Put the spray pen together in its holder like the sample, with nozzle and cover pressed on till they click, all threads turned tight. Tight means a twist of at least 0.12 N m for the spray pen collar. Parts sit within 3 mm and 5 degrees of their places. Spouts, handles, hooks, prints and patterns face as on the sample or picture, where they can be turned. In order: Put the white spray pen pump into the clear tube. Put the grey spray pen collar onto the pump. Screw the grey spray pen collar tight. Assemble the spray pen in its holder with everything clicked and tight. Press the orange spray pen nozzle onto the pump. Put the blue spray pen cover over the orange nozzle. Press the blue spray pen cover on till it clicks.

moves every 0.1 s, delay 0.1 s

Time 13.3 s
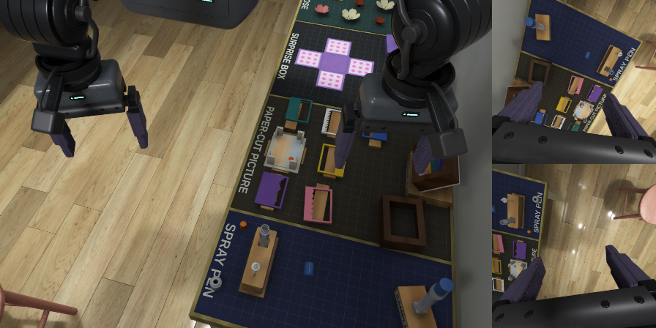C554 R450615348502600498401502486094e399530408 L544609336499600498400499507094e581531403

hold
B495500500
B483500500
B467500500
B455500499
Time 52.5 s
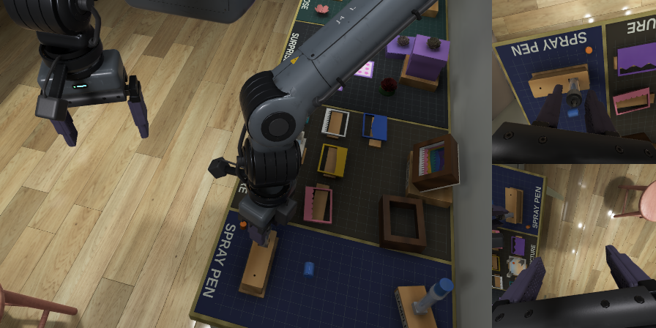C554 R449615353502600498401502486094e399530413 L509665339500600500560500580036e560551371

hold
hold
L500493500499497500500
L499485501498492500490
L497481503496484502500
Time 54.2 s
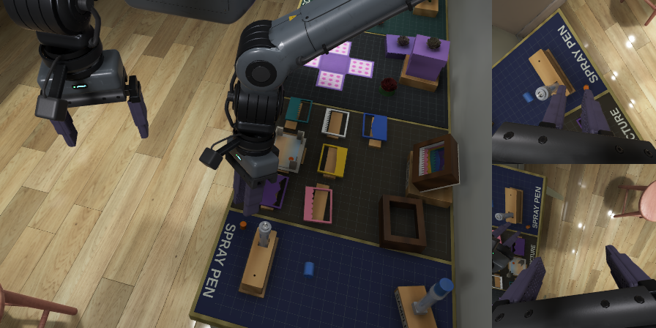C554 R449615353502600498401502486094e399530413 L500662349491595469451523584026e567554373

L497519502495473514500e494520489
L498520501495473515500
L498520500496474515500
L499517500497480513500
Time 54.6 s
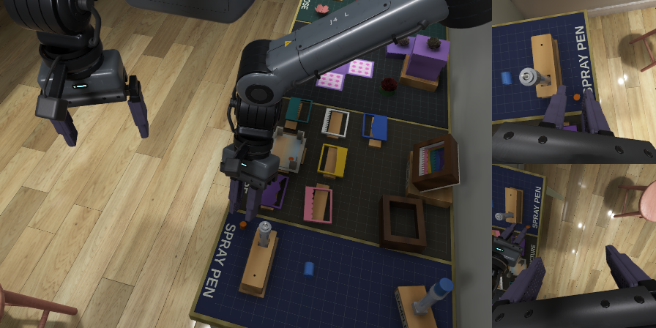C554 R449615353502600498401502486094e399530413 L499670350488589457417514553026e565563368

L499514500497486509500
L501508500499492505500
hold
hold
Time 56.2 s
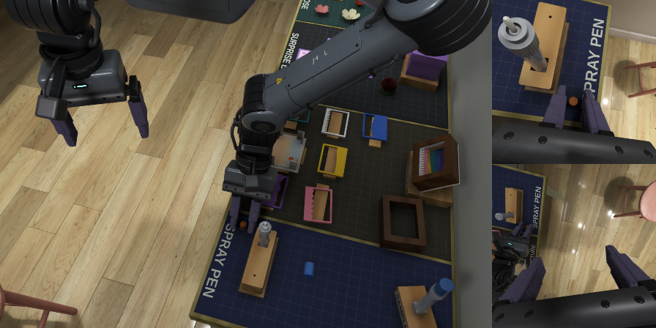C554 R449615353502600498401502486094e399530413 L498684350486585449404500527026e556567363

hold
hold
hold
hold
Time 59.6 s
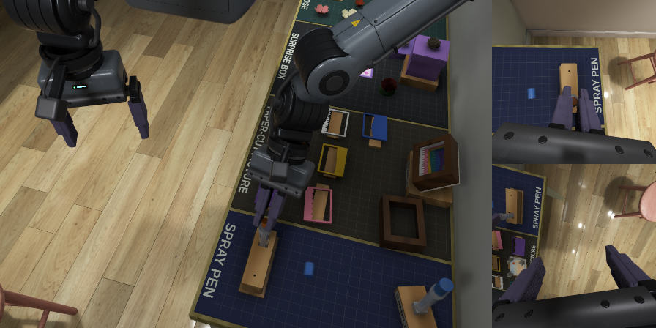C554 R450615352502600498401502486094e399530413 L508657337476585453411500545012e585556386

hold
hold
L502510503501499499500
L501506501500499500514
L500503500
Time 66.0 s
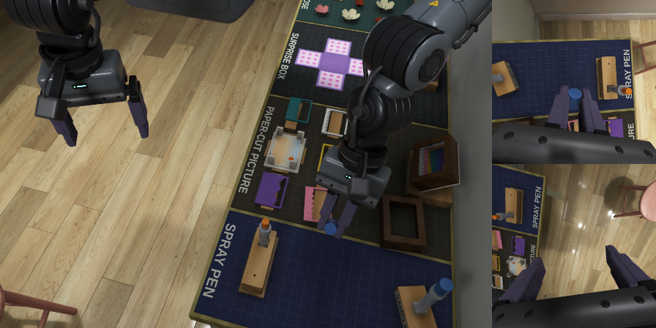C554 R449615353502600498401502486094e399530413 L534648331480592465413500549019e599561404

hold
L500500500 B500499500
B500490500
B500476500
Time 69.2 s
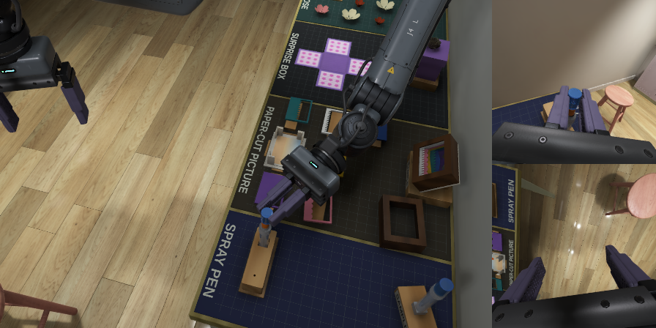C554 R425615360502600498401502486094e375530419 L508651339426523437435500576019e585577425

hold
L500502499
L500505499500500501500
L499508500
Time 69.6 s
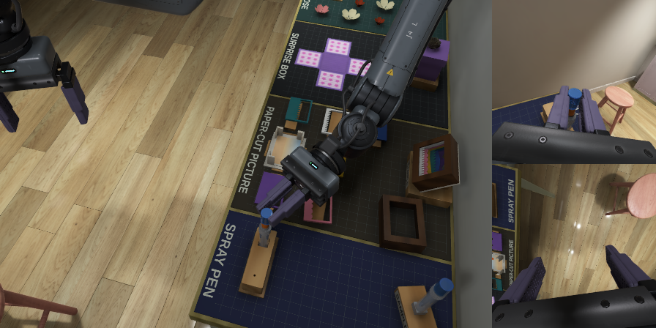C554 R425615360502600498401502486094e375530419 L508652338426523437435500576019e585578425

L499511500
L500511500
L500510500
L500507500
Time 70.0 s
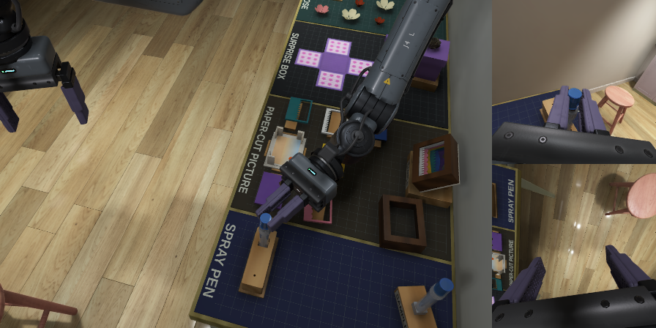C554 R425615360502600498401502486094e375530419 L508656338426522437435500576019e585581424

L500504500
hold
hold
L501507502502500498500
L501510503503500498500
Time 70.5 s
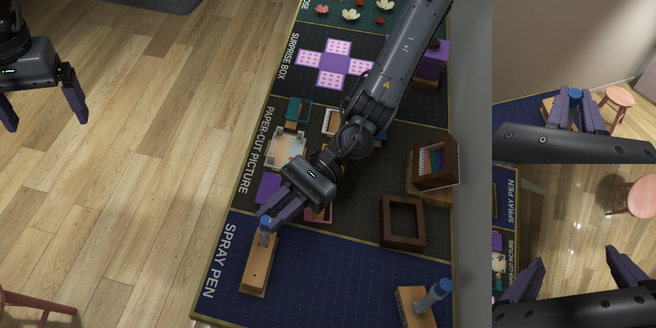C554 R425615360502600498401502486094e375530419 L508657338425521437435500576019e585583423

L501514504504500497500
L501518504504500497500
L502521505505500496500
L502524506
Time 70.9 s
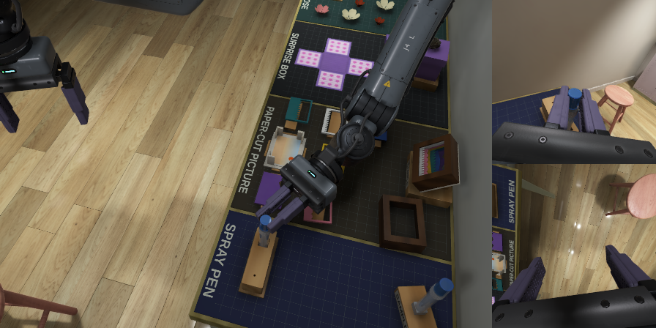C554 R426615359502600498401502486094e375530419 L508657338425522438436499577019e585583423

L502525506505499495500
hold
L502525506506499495500
hold
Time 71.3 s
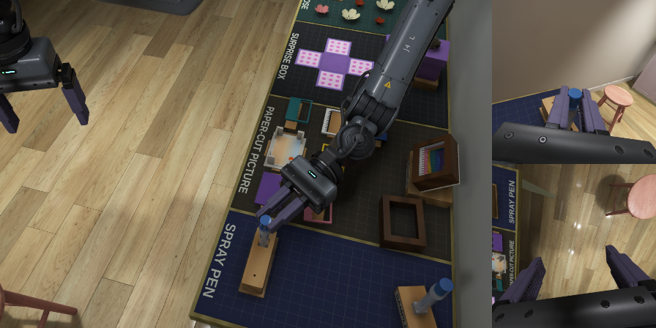C554 R426615359502600498401502486094e375530419 L508657338425522438436499577019e585583423

hold
L501516505502499497500
L501509503499499498514
L500504501
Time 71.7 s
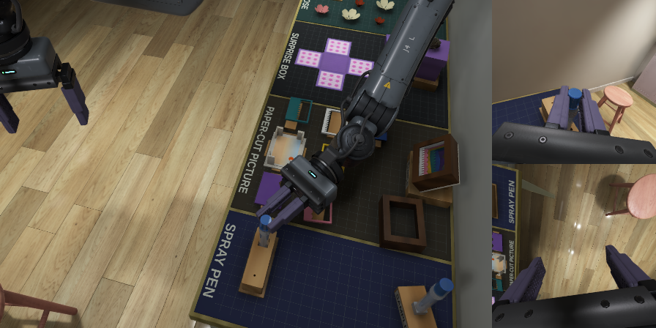C554 R425615359502600498401502486094e375530419 L508657338425522438436499577019e585583423

L500501500502500498500
L500500500
hold
hold
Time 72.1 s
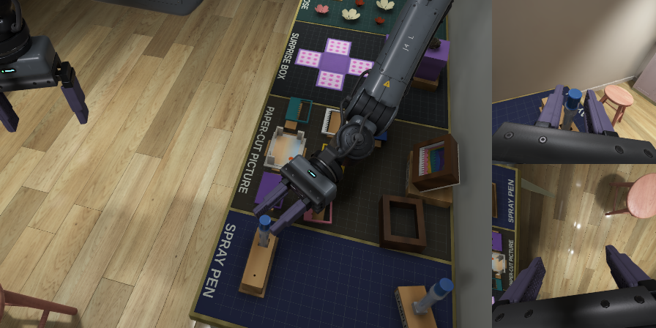C554 R425615360502600498401502486094e375530420 L508657338425522438436499577033e585583423

hold
hold
hold
L500496500
L500490500501500499467
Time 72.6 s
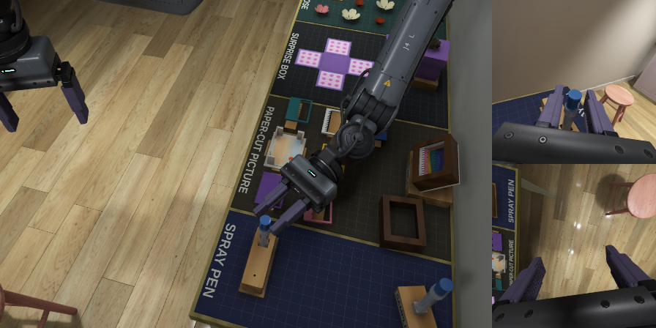C554 R425615360502600498401502486094e375530419 L508657338425523438436500577033e585582423

L500486499504500495500
L499485499507500491500
L499490499511500487500
L499496499514500484500
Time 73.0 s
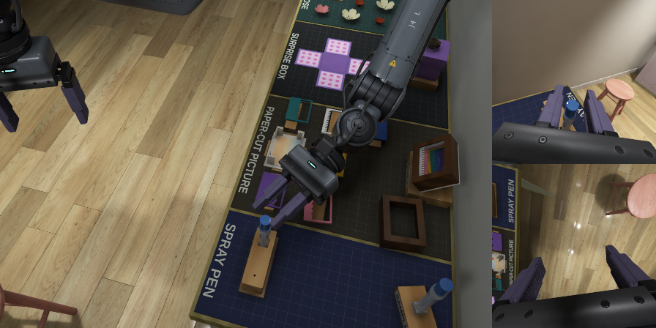C554 R425615360502600498401502486094e375530419 L507652338427531439436500577033e584574426

L499500500512500485500
L500502500509500489500
hold
L501501500501500498500
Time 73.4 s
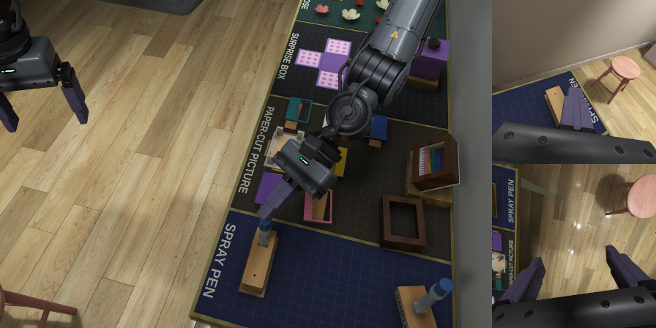C554 R425615360502600498401502486094e375530419 L507651338436556447435500576000e583567428

hold
hold
L500503500
L500506501
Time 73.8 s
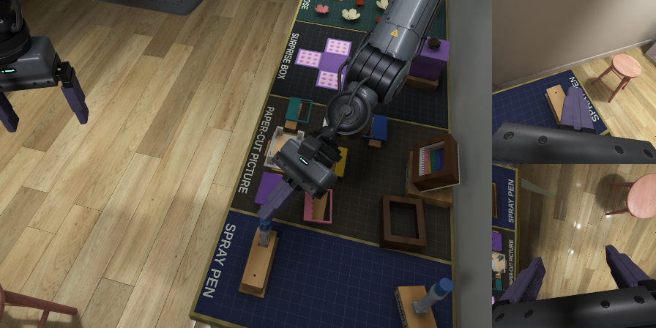C554 R425615360502600498401502486094e375530419 L507651338437557447435500576000e583567428

L500507501501500500500
L500508502502500499500
L501511503503500499500
L501515505504500498500
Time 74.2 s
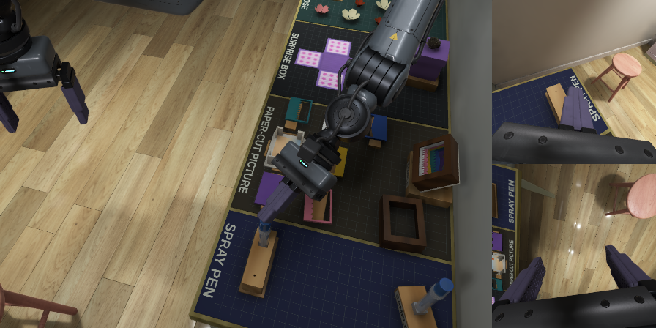C554 R425615359502600498401502486094e375530419 L507653338438558447436500577000e583568427

L501517506
L501519508504499498500
L501520508
L500520508505500497500
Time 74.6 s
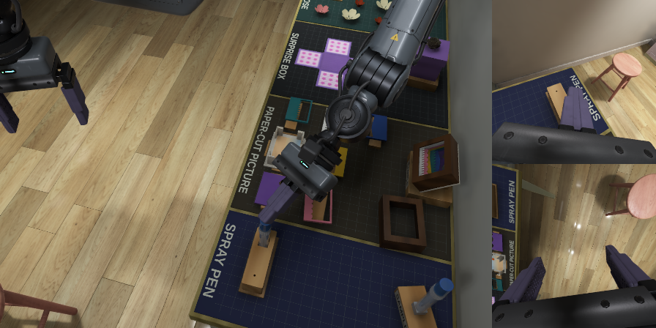C554 R426615359502600498401502486094e375530419 L508653338438558447435500576000e583568427

hold
hold
L500516506
L500511505
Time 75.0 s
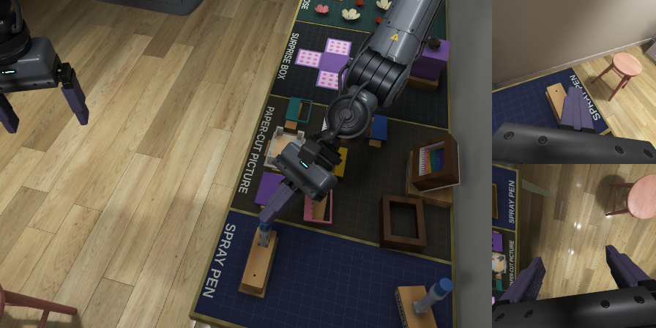C554 R426615359502600498401502486094e375530419 L508653338438558448436500577000e583568427

L499502503
L499492502503500498540
L503480503501500499540
L509471506500500500540
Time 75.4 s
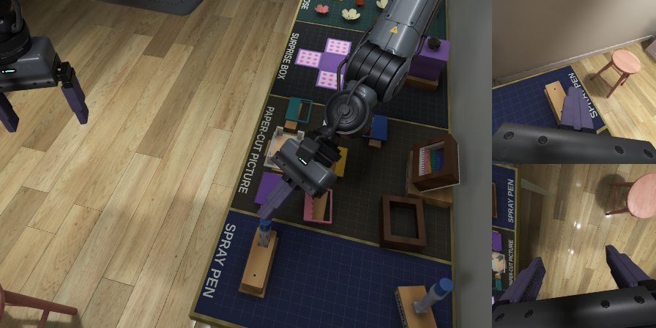C554 R425615360502600498401502486094e375530419 L507650339439561450435498576000e583566428

L515469512501500500540
L519470515501500500540
L516476513500500500540
L511484509
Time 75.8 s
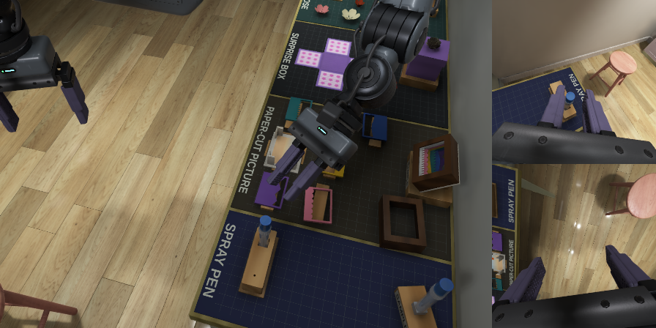C554 R425615360502600498401502486094e375530419 L515637344439562450435498576036e580553438

L504492505
hold
L500500500
hold
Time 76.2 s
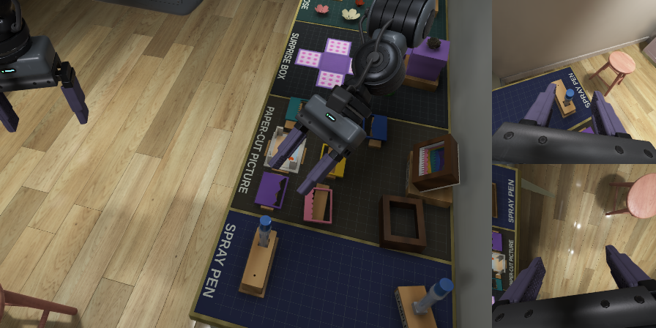C554 R425615360502600498401502486094e375530419 L516634346439562450435498576054e578549442

hold
hold
hold
hold
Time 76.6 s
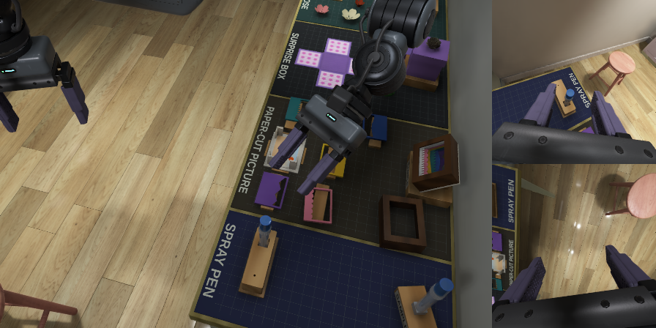C554 R425615360502600498401502486094e375530419 L516634346439561450435498576054e578549442

hold
hold
hold
hold
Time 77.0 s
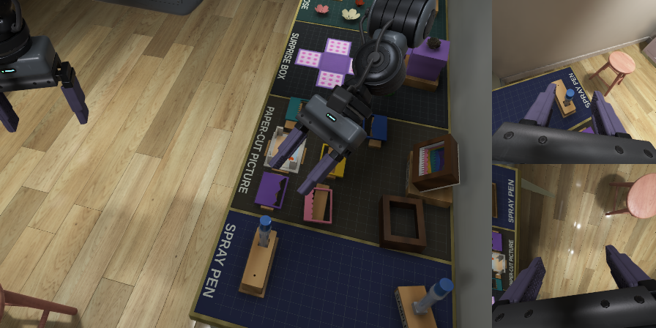C554 R425615360502600498401502486094e375530419 L516634346439561450435498576054e578549442

done
